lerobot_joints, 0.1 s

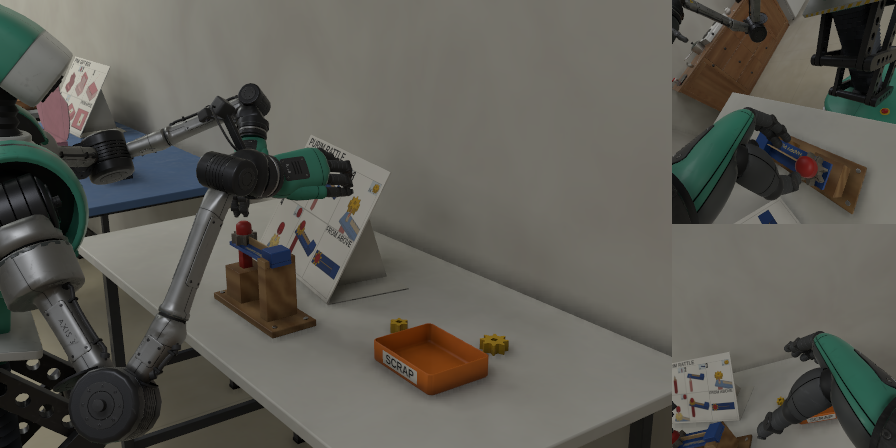R joints 22 37 22 134 -112 74 -125, 478 -225 1130, 34 79 -51, 94 -25 24, 96, tips 15 -12 123, 21 106 124, 4 106 125, -13 107 122, -28 104 102. L joints 76 39 -47 77 104 -109 -79, 511 195 972, 0 1 -100, 48 88 0, 42, tips 15 -18 124, 24 -75 125, 6 -75 125, -10 -40 66, -21 -39 59. Torso joints 217. Base. Camera -16 -1459 1484, 38 87 -31, 91 -41 -2
{"right_j1.pos": 22.3, "right_j2.pos": 37.5, "right_j3.pos": 22.5, "right_j4.pos": 133.8, "right_j5.pos": -111.9, "right_j6.pos": 73.8, "right_j7.pos": -124.8, "right_grip.pos": 100, "right_thumb_x.pos": 14.9, "right_thumb_y.pos": -12.0, "right_thumb_z.pos": 123.1, "right_index_x.pos": 21.1, "right_index_y.pos": 105.6, "right_index_z.pos": 124.2, "right_middle_x.pos": 3.9, "right_middle_y.pos": 106.3, "right_middle_z.pos": 125.3, "right_ring_x.pos": -12.6, "right_ring_y.pos": 106.7, "right_ring_z.pos": 121.6, "right_little_x.pos": -28.1, "right_little_y.pos": 104.4, "right_little_z.pos": 102.2, "left_j1.pos": 76.4, "left_j2.pos": 39.4, "left_j3.pos": -47.5, "left_j4.pos": 76.6, "left_j5.pos": 104.3, "left_j6.pos": -108.7, "left_j7.pos": -78.7, "left_grip.pos": 44, "left_thumb_x.pos": 15.1, "left_thumb_y.pos": -18.3, "left_thumb_z.pos": 124.1, "left_index_x.pos": 23.5, "left_index_y.pos": -75.4, "left_index_z.pos": 125.2, "left_middle_x.pos": 5.8, "left_middle_y.pos": -75.5, "left_middle_z.pos": 125.0, "left_ring_x.pos": -9.9, "left_ring_y.pos": -40.0, "left_ring_z.pos": 65.6, "left_little_x.pos": -21.5, "left_little_y.pos": -39.0, "left_little_z.pos": 59.2, "t1.pos": 217.3, "forward.pos": 0.0, "left.pos": 0.0, "turn_left.pos": 0.0}

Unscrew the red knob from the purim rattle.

{"right_j1.pos": 22.2, "right_j2.pos": 37.4, "right_j3.pos": 22.5, "right_j4.pos": 133.8, "right_j5.pos": -111.8, "right_j6.pos": 73.8, "right_j7.pos": -124.9, "right_grip.pos": 100, "right_thumb_x.pos": 14.9, "right_thumb_y.pos": -12.0, "right_thumb_z.pos": 123.1, "right_index_x.pos": 21.1, "right_index_y.pos": 105.6, "right_index_z.pos": 124.3, "right_middle_x.pos": 3.9, "right_middle_y.pos": 106.3, "right_middle_z.pos": 125.3, "right_ring_x.pos": -12.6, "right_ring_y.pos": 106.7, "right_ring_z.pos": 121.6, "right_little_x.pos": -28.1, "right_little_y.pos": 104.3, "right_little_z.pos": 102.2, "left_j1.pos": 86.1, "left_j2.pos": 36.0, "left_j3.pos": -61.2, "left_j4.pos": 68.4, "left_j5.pos": 109.3, "left_j6.pos": -115.3, "left_j7.pos": -98.2, "left_grip.pos": 47, "left_thumb_x.pos": 15.2, "left_thumb_y.pos": -16.7, "left_thumb_z.pos": 124.0, "left_index_x.pos": 23.2, "left_index_y.pos": -76.9, "left_index_z.pos": 125.1, "left_middle_x.pos": 5.8, "left_middle_y.pos": -77.1, "left_middle_z.pos": 124.9, "left_ring_x.pos": -9.9, "left_ring_y.pos": -40.4, "left_ring_z.pos": 66.3, "left_little_x.pos": -21.3, "left_little_y.pos": -39.0, "left_little_z.pos": 59.0, "t1.pos": 217.5, "forward.pos": -0.1, "left.pos": 0.0, "turn_left.pos": 0.0}
